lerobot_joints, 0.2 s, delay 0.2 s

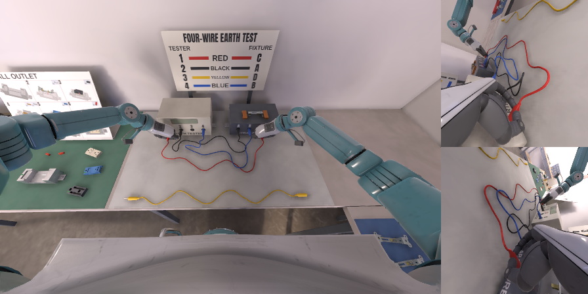R joints 46 35 -49 78 72 -56 -76, 554 -199 37, 40 -11 -91, 1 99 -12, 2, tips 18 34 106, 18 57 108, 7 45 62. L joints 80 43 -106 72 117 -34 -88, 555 238 35, 34 11 -94, 1 99 12, 2, tips 17 -34 106, 19 -57 108, 6 -45 62. Torso joints 347. Base. Head -1 56. Camera 126 -1 589, 56 -1 -83, -1 -100 0
{"right_j1.pos": 46.1, "right_j2.pos": 35.4, "right_j3.pos": -49.3, "right_j4.pos": 78.5, "right_j5.pos": 71.6, "right_j6.pos": -56.1, "right_j7.pos": -75.9, "right_grip.pos": 2, "right_thumb_x.pos": 17.7, "right_thumb_y.pos": 34.1, "right_thumb_z.pos": 106.2, "right_index_x.pos": 18.4, "right_index_y.pos": 57.3, "right_index_z.pos": 107.7, "right_middle_x.pos": 6.6, "right_middle_y.pos": 44.8, "right_middle_z.pos": 62.4, "left_j1.pos": 79.5, "left_j2.pos": 42.7, "left_j3.pos": -105.8, "left_j4.pos": 72.3, "left_j5.pos": 117.3, "left_j6.pos": -34.0, "left_j7.pos": -87.8, "left_grip.pos": 2, "left_thumb_x.pos": 17.5, "left_thumb_y.pos": -34.1, "left_thumb_z.pos": 106.4, "left_index_x.pos": 18.7, "left_index_y.pos": -57.0, "left_index_z.pos": 107.7, "left_middle_x.pos": 6.1, "left_middle_y.pos": -44.8, "left_middle_z.pos": 62.4, "t1.pos": 347.0, "forward.pos": 0.0, "left.pos": 0.0, "turn_left.pos": 0.0, "pan.pos": -0.6, "tilt.pos": 55.9}

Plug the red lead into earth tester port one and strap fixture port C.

{"right_j1.pos": 46.6, "right_j2.pos": 34.5, "right_j3.pos": -49.4, "right_j4.pos": 76.9, "right_j5.pos": 71.6, "right_j6.pos": -56.0, "right_j7.pos": -76.6, "right_grip.pos": 0, "right_thumb_x.pos": 17.8, "right_thumb_y.pos": 37.5, "right_thumb_z.pos": 104.9, "right_index_x.pos": 19.0, "right_index_y.pos": 53.2, "right_index_z.pos": 105.6, "right_middle_x.pos": 6.6, "right_middle_y.pos": 44.8, "right_middle_z.pos": 62.3, "left_j1.pos": 79.6, "left_j2.pos": 42.5, "left_j3.pos": -105.6, "left_j4.pos": 72.0, "left_j5.pos": 117.3, "left_j6.pos": -34.3, "left_j7.pos": -87.7, "left_grip.pos": 0, "left_thumb_x.pos": 17.6, "left_thumb_y.pos": -38.4, "left_thumb_z.pos": 104.4, "left_index_x.pos": 19.5, "left_index_y.pos": -52.1, "left_index_z.pos": 104.8, "left_middle_x.pos": 6.1, "left_middle_y.pos": -44.8, "left_middle_z.pos": 62.3, "t1.pos": 347.0, "forward.pos": 0.0, "left.pos": 0.0, "turn_left.pos": 0.0, "pan.pos": -0.8, "tilt.pos": 55.9}
